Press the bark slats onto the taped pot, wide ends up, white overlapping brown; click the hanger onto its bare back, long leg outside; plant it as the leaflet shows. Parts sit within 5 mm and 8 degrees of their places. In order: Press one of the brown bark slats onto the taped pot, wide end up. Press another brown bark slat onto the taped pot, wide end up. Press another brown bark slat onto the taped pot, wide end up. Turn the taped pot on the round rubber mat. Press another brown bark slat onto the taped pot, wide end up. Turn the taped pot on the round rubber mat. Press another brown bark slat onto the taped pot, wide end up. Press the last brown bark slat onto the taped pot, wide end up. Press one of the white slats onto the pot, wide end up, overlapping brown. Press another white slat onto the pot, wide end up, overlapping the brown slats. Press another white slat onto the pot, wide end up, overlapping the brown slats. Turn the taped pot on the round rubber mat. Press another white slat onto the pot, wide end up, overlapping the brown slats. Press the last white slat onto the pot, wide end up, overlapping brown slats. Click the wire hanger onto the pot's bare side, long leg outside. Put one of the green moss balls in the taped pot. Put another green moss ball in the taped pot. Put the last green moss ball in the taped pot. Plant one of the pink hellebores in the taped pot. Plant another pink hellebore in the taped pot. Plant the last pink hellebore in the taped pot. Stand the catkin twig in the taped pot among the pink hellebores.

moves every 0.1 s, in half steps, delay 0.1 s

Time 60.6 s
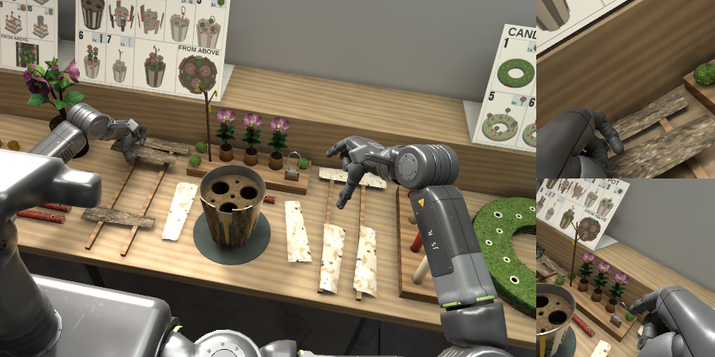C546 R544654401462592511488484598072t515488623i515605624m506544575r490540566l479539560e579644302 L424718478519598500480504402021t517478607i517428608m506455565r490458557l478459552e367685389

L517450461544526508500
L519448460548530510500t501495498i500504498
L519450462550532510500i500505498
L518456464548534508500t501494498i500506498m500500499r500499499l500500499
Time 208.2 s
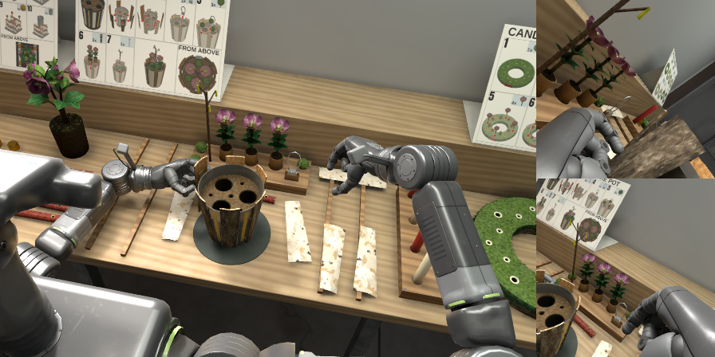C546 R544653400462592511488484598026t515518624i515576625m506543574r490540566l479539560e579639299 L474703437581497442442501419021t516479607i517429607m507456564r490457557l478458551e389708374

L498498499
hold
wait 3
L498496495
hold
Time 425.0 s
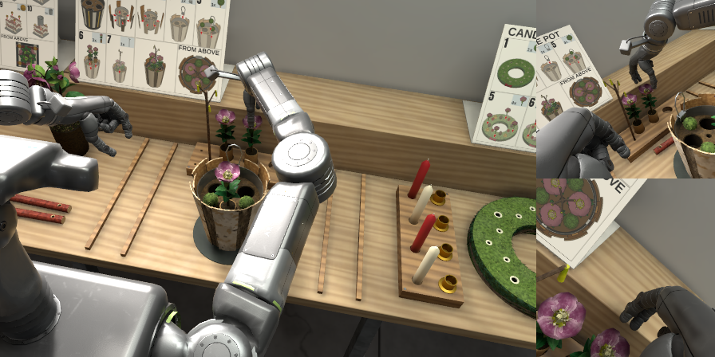C546 R503682480500600500510500600065t515507624i524587626m506587626r490540566l478539559e526630381 L436653418539592497456516411022t515479624i515428625m506457574r490459566l479461559e336648389

R501532496
R501526496
R501516498
R501508498
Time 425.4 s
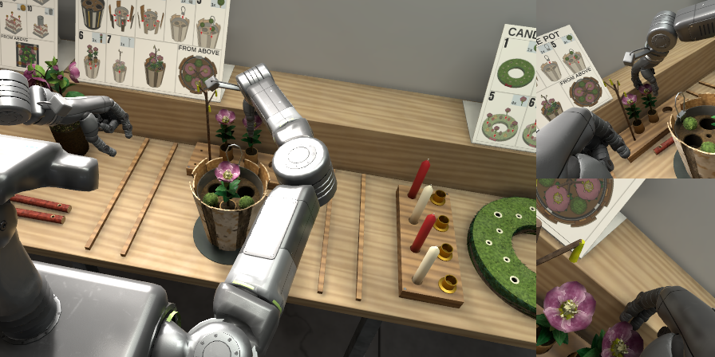C546 R503688480500600500510500600065t515507624i524587626m506587626r490540566l478539559e526633381 L436653418539592497456516411022t515479624i515428625m506457574r490459566l479461559e336648389

R501504498
hold
R501498496
Rt500503500i500498500m500497500
Rt500509500i500492500m500492500
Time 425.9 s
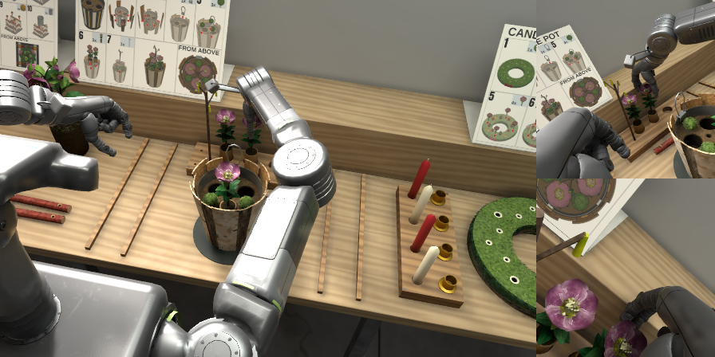C546 R503689481500600500510500600065t515507624i524587626m506587626r490540566l478539559e526633381 L436653418539592497456516411022t515479624i515428625m506457574r490459566l479461559e336648389

Rt500513500i500489500m500488500
Rt500512500i500489500m500488500
Rt500510500i500489500
Rt500502500i500495500m500494500
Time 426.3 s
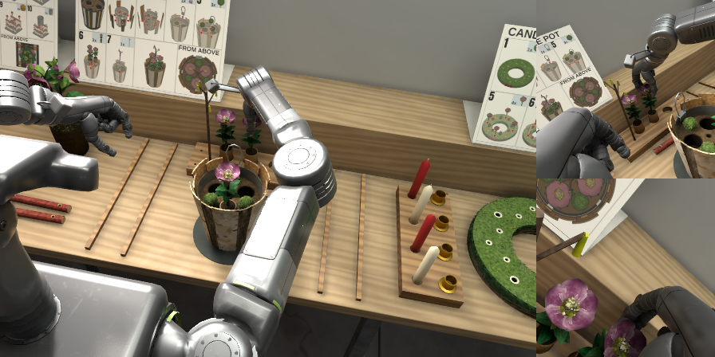C546 R503689480500600500510500600043t515518624i524577626m506576626r490540566l478539559e526633381 L436653418539592497456516411022t515479624i515428625m506457574r490459566l479461559e336648389

Rt500502500i500495500
Ri500499499m500498499
Rt501507499i500497499m500498499r500500497l501500498
hold
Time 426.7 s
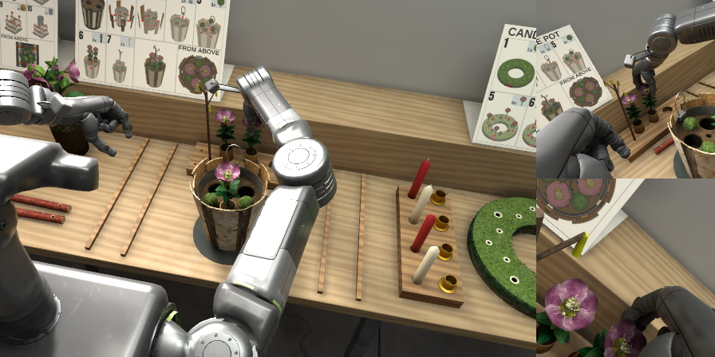C546 R503689480500600500510500600036t515520624i524571626m506571626r490540566l478539559e526633381 L436653418539592497456516411022t515479624i515428625m506457574r490459566l479461559e336648389

Rt501507499i499496500m500497499r500500497l501500497
R501492498i499495500m500496499r500500497
R501488498r500500497l500500498
R501480498t500505499r500500497l500500498
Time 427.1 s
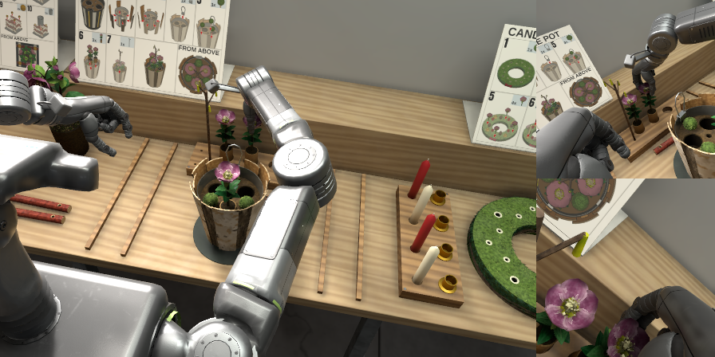C546 R503689480500600500510500600030t515524624i523570625m506568625r490540563l479539556e526633381 L436653418539592497456516411022t515479624i515428625m506457574r490459566l479461559e336648389

R501474496i500496499r500500497l500500498
R501464496r500501498l500501498
R500462494t500503499i500497499m500499500
R499462491t500503500r500502499
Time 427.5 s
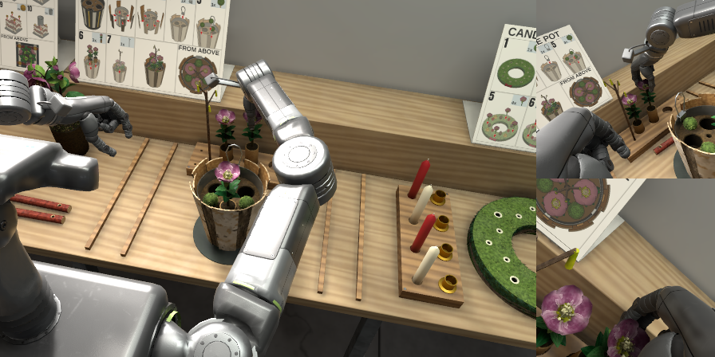C546 R503685480500600500510500600029t515524624i524569625m506567625r490540559l479540554e526631381 L436653418539592497456516411022t515479624i515428625m506457574r490459566l479461559e336648389

R501464487i500498500r500501500
R500470489
R499478491
hold
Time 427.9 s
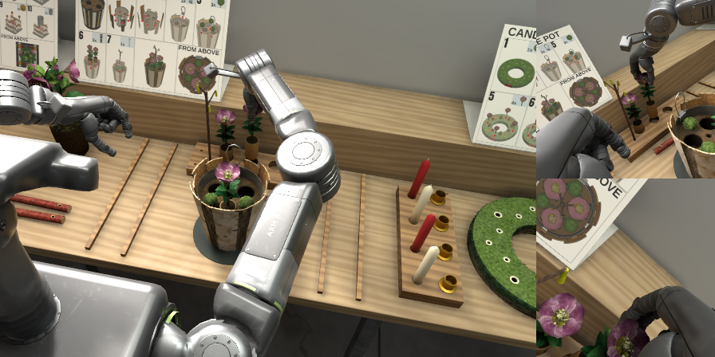C546 R502678479500600500510500600030t515524624i524569625m506568625r490541559l478541553e527628380 L436653418539592497456516411022t515479624i515428625m506457574r490459566l479461559e336648389

R501494496t500503499r500500501l500500501
hold
hold
hold
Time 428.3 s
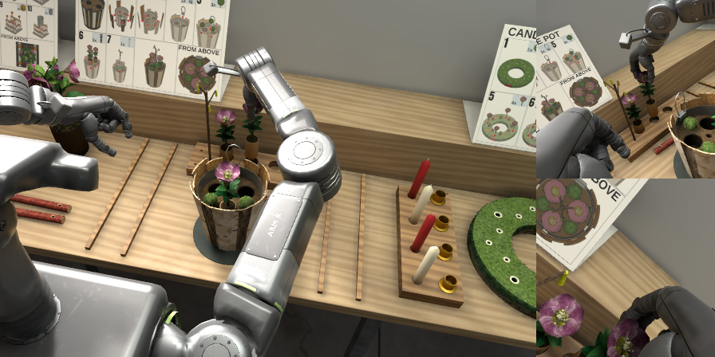C546 R502677479500600500510500600030t515524624i524569625m506567625r490541560l478541554e527628380 L436653418539592497456516411022t515479624i515428625m506457574r490459566l479461559e336648389

R501488485501494498500t501504500e510486491
R502476471503488497500
R508456450507480492500
R515440433509474488500
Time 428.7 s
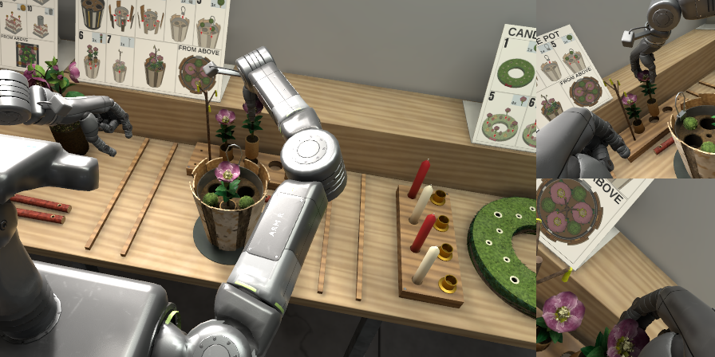C546 R502675476502600501506499600030t515524624i524569625m506567625r490541560l478541554e530625378 L436654418539592497456516411022t515479624i515428625m506457574r490459566l479461559e336648389

R520424420512472485500t500503499
R523414417515476484500e569452426
R523408417516480487500e561452423
R521408416515486489500t500504499
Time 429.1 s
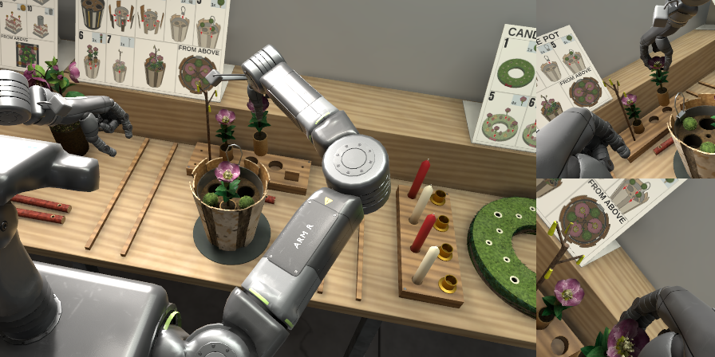C546 R506661462510599511488491599030t515524624i524569625m506567625r490541560l478541554e545616365 L436653418539592497456516411022t515479624i515428625m506457574r490459566l479461559e336648389

R516412414509494493500t500506499i499497499
R506418410505500498500i499496499r500501499l501500499
R493430407495508507500m500498500r500501498
R477448410486514514500l500501498e509470459
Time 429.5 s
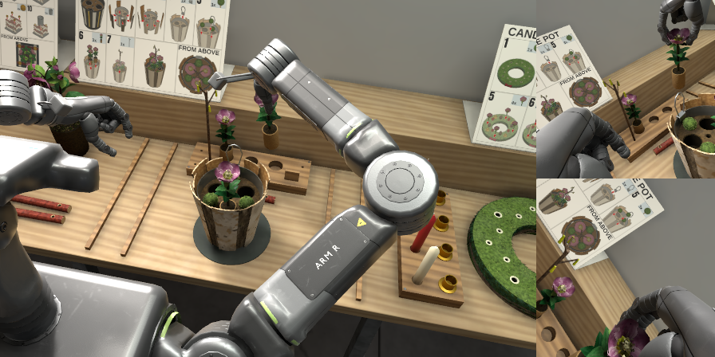C546 R510644446515597520482483597029t515524624i524569625m506567625r490541560l478541554e555609350 L436653418539592497456516411022t515479624i515428625m506457574r490459566l479461559e336648389

R465474418478520519500e497472475
R462498432475520520500e494480489
R468524454478516517500
R478540472485512511500
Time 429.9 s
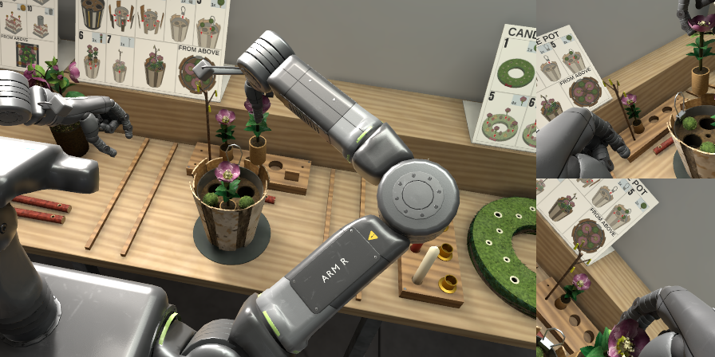C546 R504638429505600507494493600028t514524624i524569625m506567625r490542558l478542552e556604344 L436653418539592497456516411022t515479624i515428625m506457574r490459566l479461559e336649389

R490554488
R496554494
R499548497
R501540498499500502500
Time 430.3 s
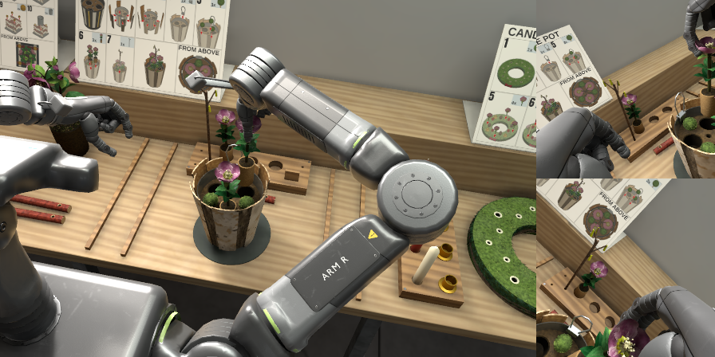C546 R501648425500600500500500600028t514524624i524569625m506567625r490542558l478542552e557607345 L436653418539592497456516411022t515479624i515428625m506457574r490459566l479461559e336648389

R501526498
R499518497
R499508497
Re499496497
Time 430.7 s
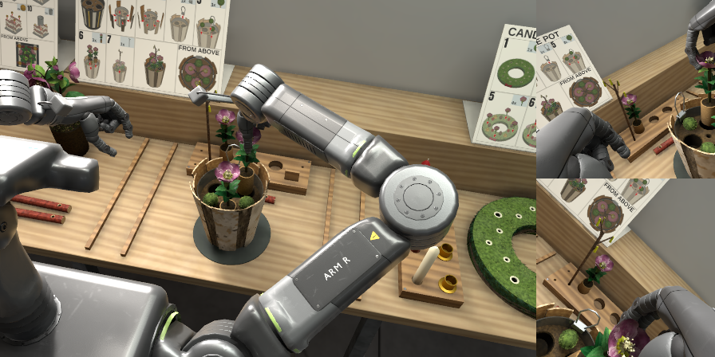C546 R501655425499600500500500600028t514524624i524569625m506567625r490542558l478542552e558610345 L436653418539592497456516411022t515479624i515428625m506457574r490459566l479461559e336648389

hold
hold
hold
R501500498
R501502498501500498500
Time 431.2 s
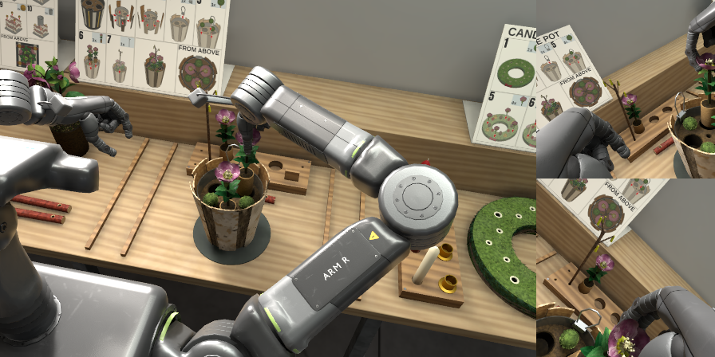C546 R501655425499600500500500600028t514524624i524569625m506567625r490542558l478542552e558609345 L436653418539592497456516411022t515479624i515428625m506457574r490459566l479461559e336648389

R502506501
R502510501
R500516500
R501520498
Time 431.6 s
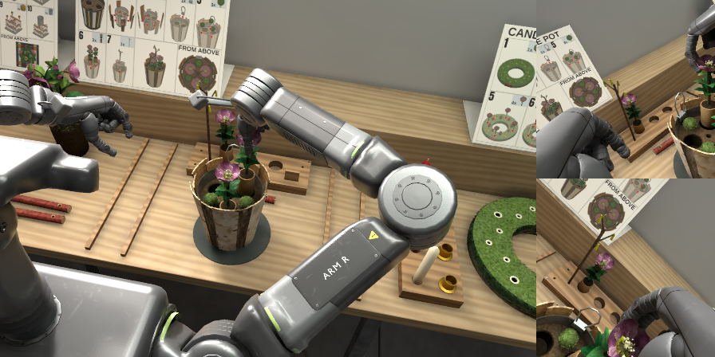C546 R501657426500600500500500600028t514524624i524569625m506567625r490542558l478542552e558610346 L436653418539592497456516411022t515479624i515428625m506457574r490459566l479461559e336648389

R499524497
R498528499
R496530499
R496530499
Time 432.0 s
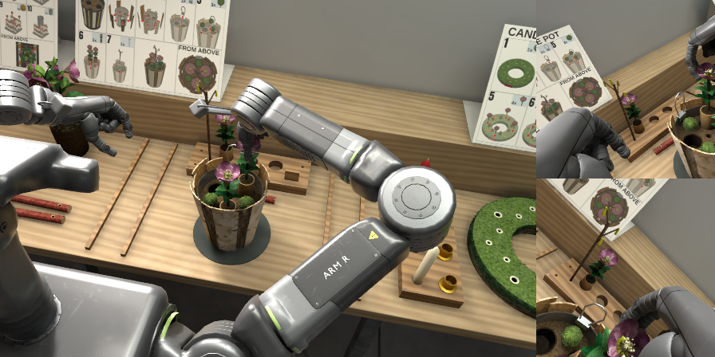C546 R501662426500600500500500600028t514524624i524569625m506567625r490542558l478542552e559612347 L436653418539592497456516411022t515479624i515428625m506457574r490459566l479461559e336648389

R497526497t502505500m500497499r499500499
R499522497e499502504
R499514497
R499506497t500503499i500498500m500499499
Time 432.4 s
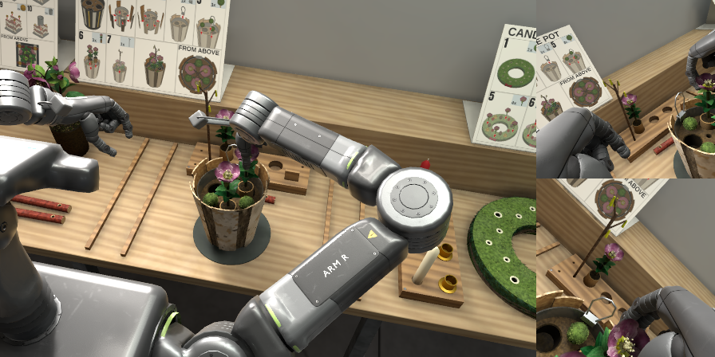C546 R500668426500600500500500600029t515524624i524569625m506567625r490542557l478542552e559614348 L436653418539592497456516411022t515479624i515428625m506457574r490459566l479461559e336648389

R499502497t499502499r500500501l501499501
Rm500501500r500500502l501499502
Rt500503500r500499503
hold
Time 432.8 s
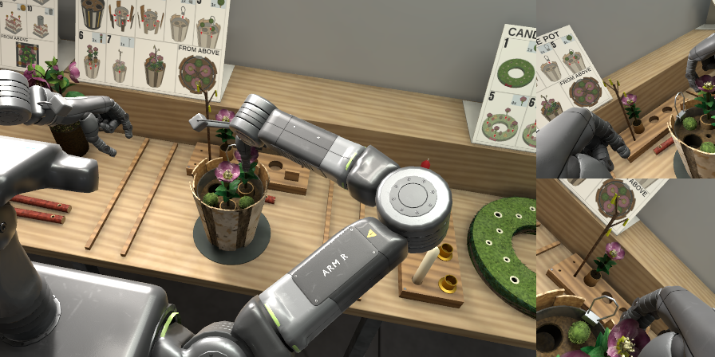C546 R500669426500600500500500600029t515524624i524569625m506566624r490542558l478541553e559613348 L436653418539592497456516411022t515479624i515428625m506457574r490459566l479461559e336648389

Rm500499500
Rt500502500i500499500
Rt500500499i500499500m500499500r500501499
Rt500499500i500501500m500501500
Rt500498500i500502500m500502500
Rt500498500i500503500m500504500
Rt500497500i500503500m500504500
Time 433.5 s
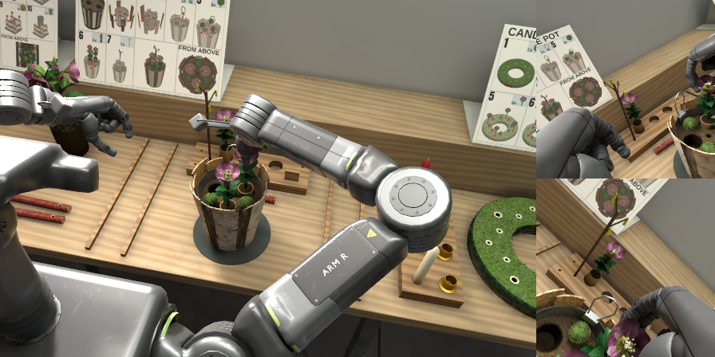C546 R500669426500600500500500600032t515522624i524570625m506568624r490542559l479541554e559613348 L436653418539592497456516411022t515479624i515428625m506457574r490459566l479461559e336648389

Rt500491500i500509500m500511500r500500502l500500502
Rt500486500i500514500m500515500r500498503l500498503
Ri500513500m500515501r500498504l500499504
Rt500492500r500498503l501499503
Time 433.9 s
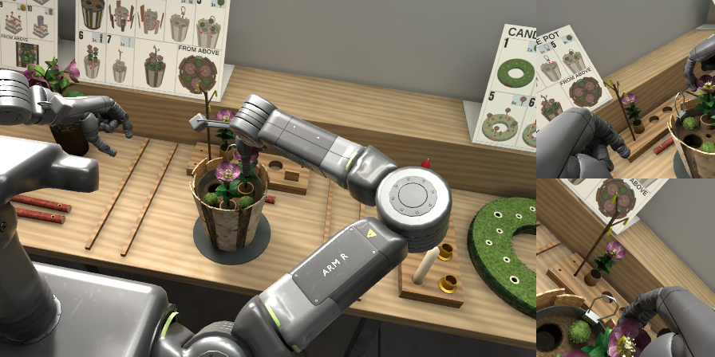C546 R500669426500600500500500600055t515512624i524582626m506581625r490541562l478539556e559613348 L436653418539592497456516411022t515479624i515428625m506457574r490459566l479461559e336648389

Rr500500502
Ri500501500r500500502l501500501
Ri500501500l500500501
Rr500500502
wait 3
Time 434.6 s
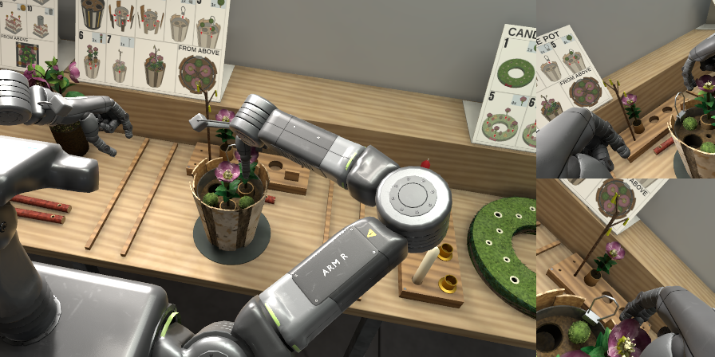C546 R500669426500600500500500600066t515506624i524587625m506587626r490540566l478539559e559613348 L436653418539592497456516411022t515479624i515428625m506457574r490459566l479461559e336648389

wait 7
R501492498
R499486497
R499472497
R499458497
R499448504
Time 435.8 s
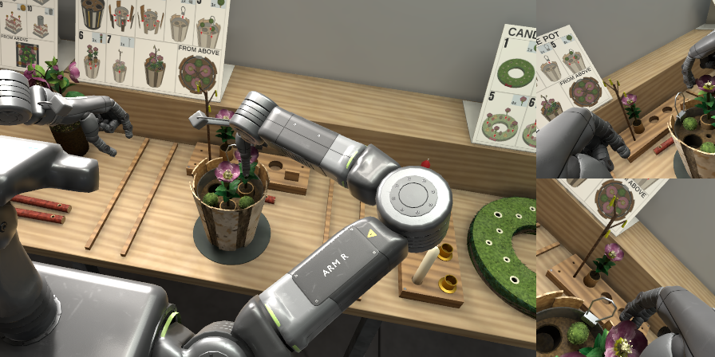C546 R500667426500600500500500600066t515506624i524587625m506587626r490540566l478539559e559613348 L436653418539592497456516411022t515479624i515428625m506457574r490459566l479461559e336648389

R495446513498500499500
R490458537496500500500
R484476565495500502500e457488546
R478502586494500504500e446498563
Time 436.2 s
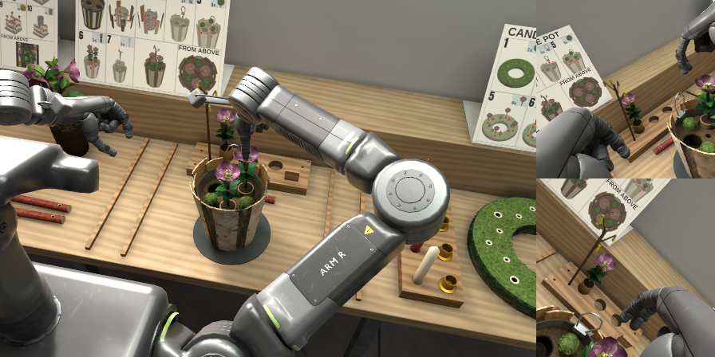C546 R499657430500600499500501600066t515506624i524587625m506587626r490540566l478539559e556610349 L436653418539592497456516411022t515479624i515428625m506457574r490459566l479461559e336648389

R476518602494502504500e437512576
R475530610495504507500e433528581
R475538610498504506500e426538581
R474542608502506507500e425544574
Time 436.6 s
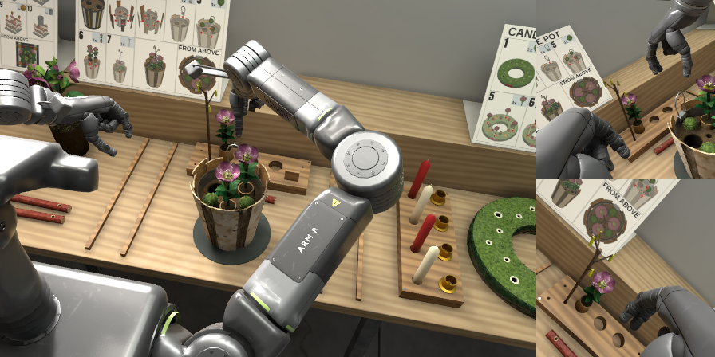C546 R495660449497600494501506600066t515506624i524587625m506587626r490540566l478539559e543611364 L436653418539592497456516411022t515479624i515428625m506457574r490459566l479461559e336648389

R473544605505510508500e421548568
R473546599509512510500
R473546588510514508500
R477540571511512506500
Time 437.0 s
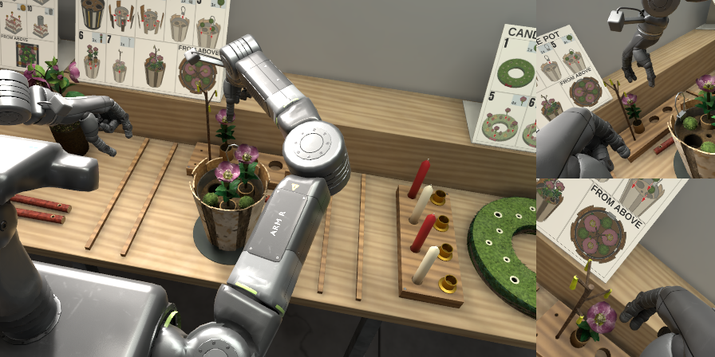C546 R489669471491599495506505600066t515506624i524587625m506587626r490540566l478539559e527621378 L436653418539592497456516411022t515479624i515428625m506457574r490459566l479461559e336648389

R483528549509510505500
R492514527507506503500
R496504509
hold
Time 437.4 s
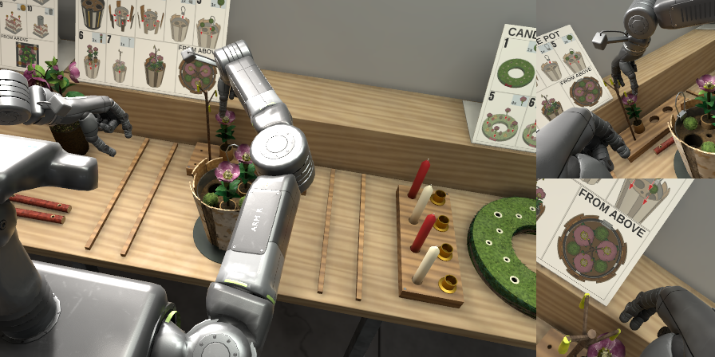C546 R484675483487599501512501599066t515506624i524587625m506587626r490540566l478539559e516629384 L436653418539592497456516411022t515479624i515428625m506457574r490459566l479461559e336648389

R503498497
hold
hold
hold
R503498497
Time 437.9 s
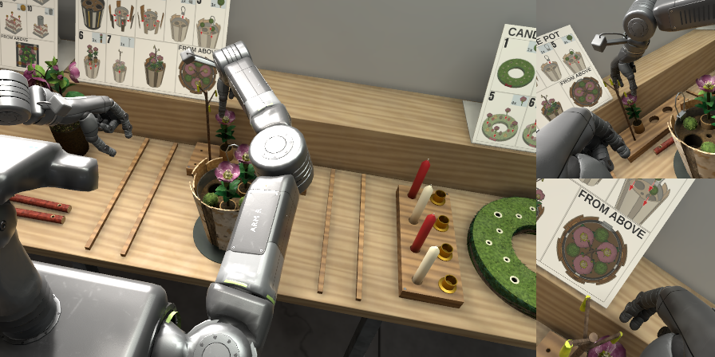C546 R484676483487599502513500599066t515506624i524587625m506587626r490540566l478539559e516629384 L436653418539592497456516411022t515479624i515428625m506457574r490459566l479461559e336648389

hold
R503498497
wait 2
R503504497
R503512497
R503526499
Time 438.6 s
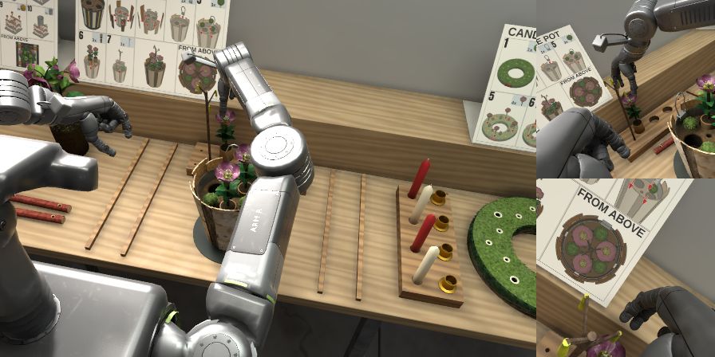C546 R485676483487599502513500599066t515506624i524587625m506587626r490540566l478539559e516629384 L436653418539592497456516411022t515479624i515428625m506457574r490459566l479461559e336648389

R501534498501502503500
R501540498
R501538496
R501532496e497512501
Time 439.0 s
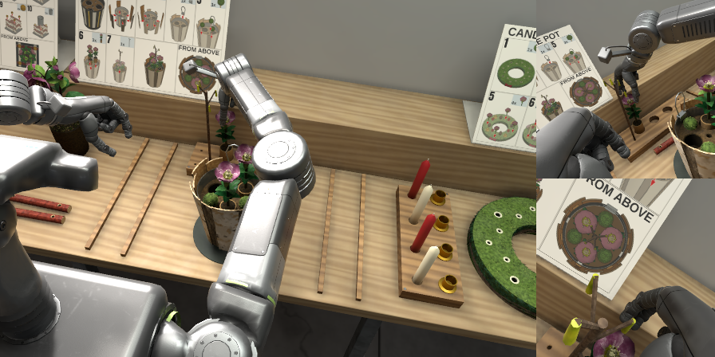C546 R485684484486599502514500599066t515506624i524587625m506587626r490540566l478539559e517632384 L436653418539592497456516411022t515479624i515428625m506457574r490459566l479461559e336648389

R501526496
R501516498
R501510496
R501502498
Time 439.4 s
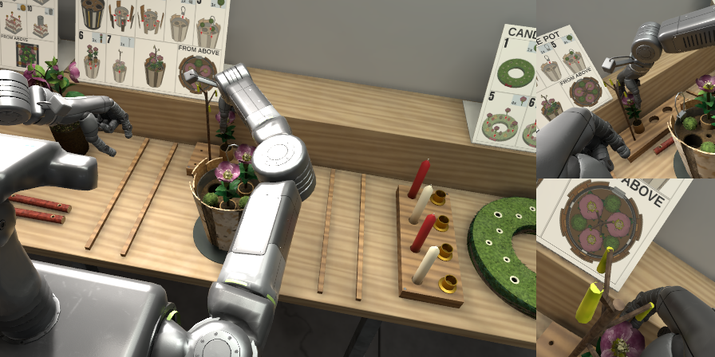C546 R485689484486599502514500599066t515506624i524587625m506587626r490540566l478539559e518634384 L436653418539592497456516411022t515479624i515428625m506457574r490459566l479461559e336648389

hold
Rt500504500i500497500m500497500
Rt500510500i500492500m500492500
Rt500513500i500488500m500488500
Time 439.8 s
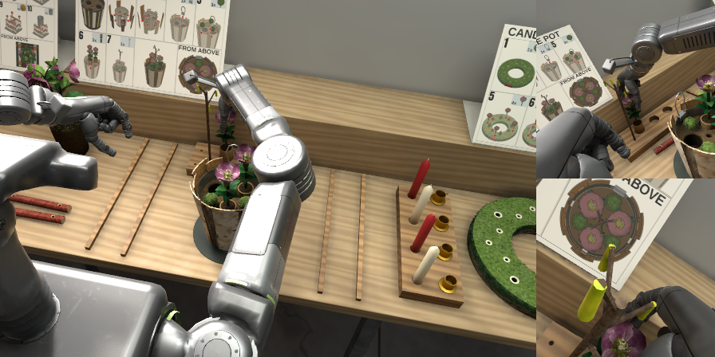C546 R485689484486599502514500599063t515508624i524586625m506586626r490540566l478539559e517635385 L436653418539592497456516411022t515479624i515428625m506457574r490459566l479461559e336648389

Rt500512500i500488500m500488500
Rt500510500i500489500m500489500
Rt500502500i500498500m500498499r500500499
Rt501505499i499498499m500498499r500500497l501500497
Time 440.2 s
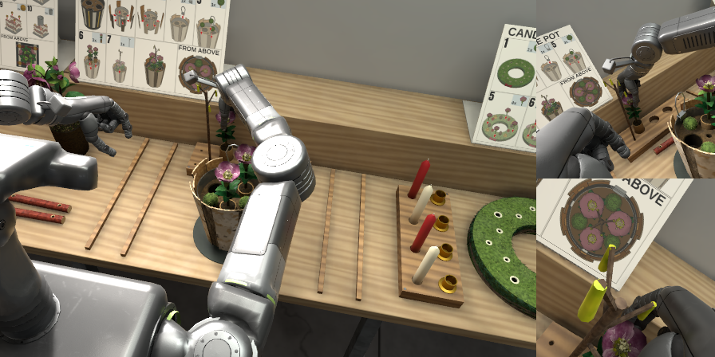C546 R485689484486599502514500599036t515521624i524573626m506572626r490540566l478539559e517635385 L436653418539592497456516411022t515479624i515428625m506457574r490459566l479461559e336648389

hold
R501496496t501507499i500496499m500496499r500500497
R501492496t500505500i500495500r500500497l501500497
R503488497
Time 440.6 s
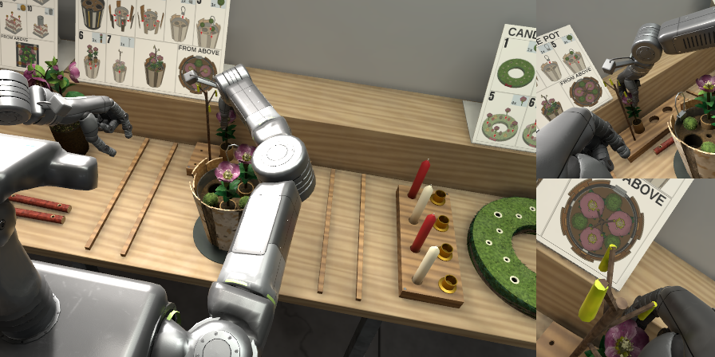C546 R485689484486599502514500599032t516524624i524572625m506570624r490540563l479539557e517635385 L436653418539592497456516411022t515479624i515428625m506457574r490459566l479461559e336648389

R501480496m500498500r500500497
R501472496t500505499i500496499m500498500r500501497l500501498
R501466496m500498500
R502464494m500498500
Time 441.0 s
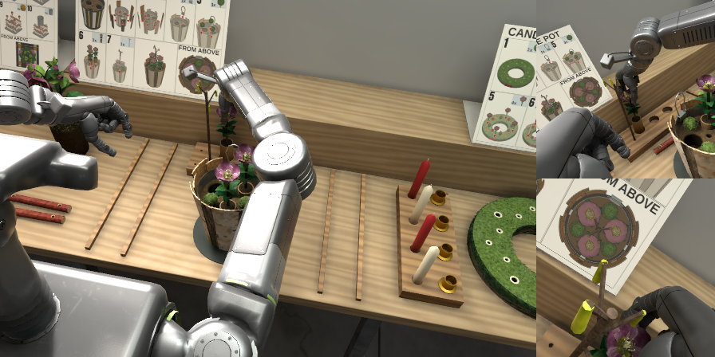C546 R485685484486599502514500599029t515525624i524570625m506568624r490540559l479540554e518633384 L436653418539592497456516411022t515479624i515428625m506457574r490459566l479461559e336648389

R502462490r500501499l500501499
R501462487
R500470489
R499480491r499501499
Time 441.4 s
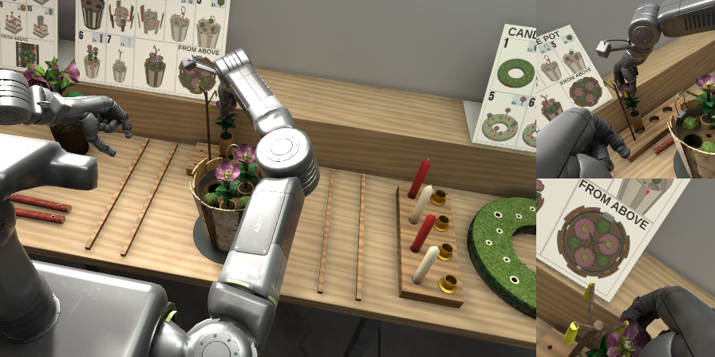C546 R485678482486599502514500599029t515525624i524570625m506568625r490541558l479541552e519630383 L436653418539592497456516411022t515479624i515428625m506457574r490459566l479461559e336648389

R500488494
hold
hold
hold
R506490485499500502500
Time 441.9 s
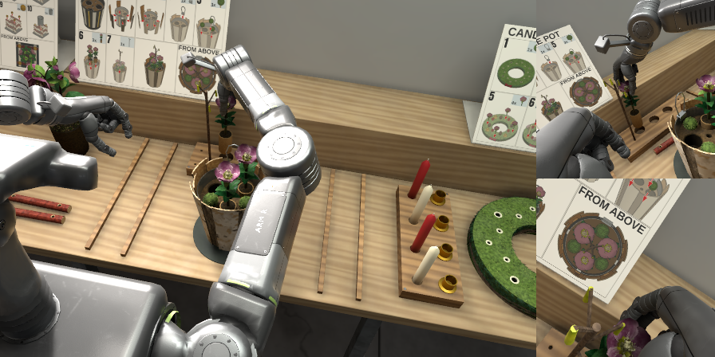C546 R484677482486599502514500599029t515525624i524570625m506568625r490542558l478541552e519628383 L436653418539592497456516411022t515479624i515428625m506457574r490459566l479461559e336648389

R511478470499502504500e530476484
R519456451498504510500e552462471
R520440435497504514500e565456458
R519424422497504520500
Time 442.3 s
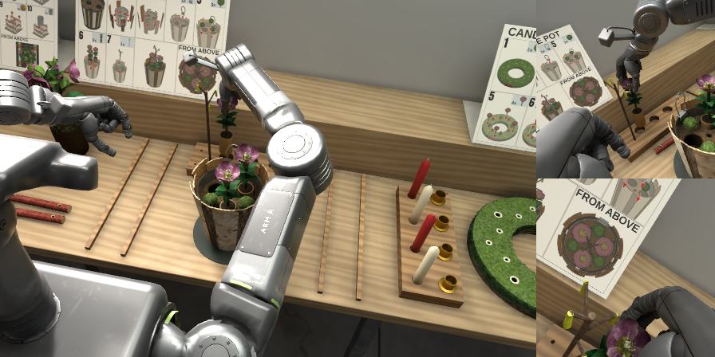C546 R486673477483599502515501599029t515525624i524570625m506568625r490542558l478541552e525624380 L436654418539592497456516411022t515479624i515428625m506457574r490459566l479461559e336649389

R514414418496502522500
R505408420497498525500
R492404424499494525500e552472449
R482404423502492522500e544470451
